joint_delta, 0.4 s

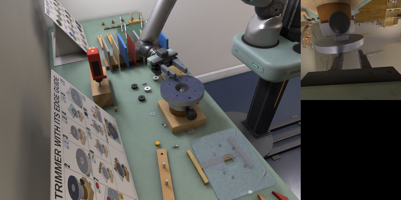R joints 13 56 11 94 66 93 33, 530 166 153, -26 97 -1, -97 -26 2, 39. Torso joints 526. Base. Camera 837 805 641, -22 -72 -66, -94 33 -5

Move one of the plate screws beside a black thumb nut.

R499491479439416539509561 B500500500
